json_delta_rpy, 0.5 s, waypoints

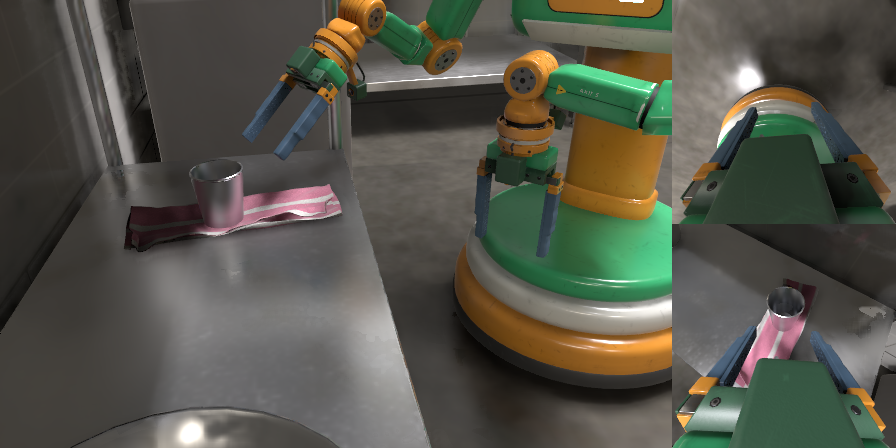R 388 -343 399, 74 -19 -65, -25 -97 0, 80. L 224 -40 266, 0 0 -100, 0 -100 0, 80. Camera 901 220 682, -66 -57 -49, -63 77 -4

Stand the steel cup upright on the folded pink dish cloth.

{"right": {"position": {"x": 0.7, "y": 0.3, "z": 1.3}, "rotation": {"roll": 0.0, "pitch": -0.1, "yaw": 0.0}}, "left": {"position": {"x": 0.0, "y": 0.2, "z": 0.0}}}
